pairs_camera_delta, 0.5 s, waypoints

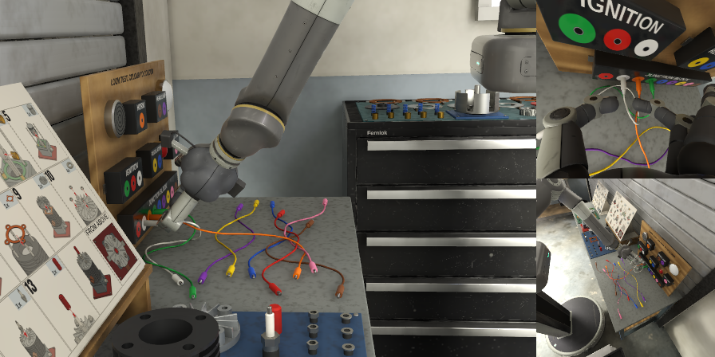R -180 61 1111, -60 57 56, 19 -58 79, 20, tips 0 -23 157, 30 124 158, 0 21 160, -30 121 160. Base. Camera 411, -3 -97 -24

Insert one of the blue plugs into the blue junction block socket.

position x=+76 y=-12 z=-34 rotation rx=-28.5 ry=-6.2 rz=-0.2 grip=+1 thumb thumb_x=+0 thumb_y=-1 thumb_z=+0 index index_x=+0 index_y=+1 index_z=-1 middle middle_x=+0 middle_y=+1 middle_z=+0 ring ring_x=+0 ring_y=+4 ring_z=-3 | base forward=+0 left=+0 turn_left=+0.0
